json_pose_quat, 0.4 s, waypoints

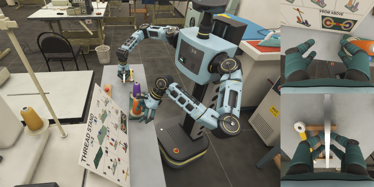R 398 -366 27, -5 -13 -99, 94 -34 0, 11, tips 18 -12 132, 19 15 131, -19 13 132, -19 -13 131. L 482 140 132, 44 -11 -89, -22 -97 1, 61, tips 19 39 131, 19 -39 131, -19 -39 131, -19 39 131. Base. Camera 725 631 754, -32 -68 -66, -91 42 1
{"right": {"position": [0.398, -0.366, 0.027], "rotation": [0.040, 0.818, 0.571, -0.059], "gripper": 0.011, "thumb": [0.018, -0.012, 0.132], "index": [0.019, 0.015, 0.131], "middle": [-0.019, 0.013, 0.132], "ring": [-0.019, -0.013, 0.131]}, "left": {"position": [0.482, 0.140, 0.132], "rotation": [0.029, 0.967, -0.109, 0.229], "gripper": 0.061, "thumb": [0.019, 0.039, 0.131], "index": [0.019, -0.039, 0.131], "middle": [-0.019, -0.039, 0.131], "ring": [-0.019, 0.039, 0.131]}, "base": [0.000, 0.000, 0.000]}

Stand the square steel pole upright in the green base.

{"right": {"position": [0.398, -0.367, 0.026], "rotation": [0.038, 0.818, 0.571, -0.055], "gripper": 0.000, "thumb": [0.019, 0.015, 0.116], "index": [0.019, -0.020, 0.109], "middle": [-0.019, -0.023, 0.107], "ring": [-0.019, 0.022, 0.108]}, "left": {"position": [0.482, 0.139, 0.132], "gripper": 0.062, "index": [0.019, -0.040, 0.131], "middle": [-0.019, -0.040, 0.131]}}
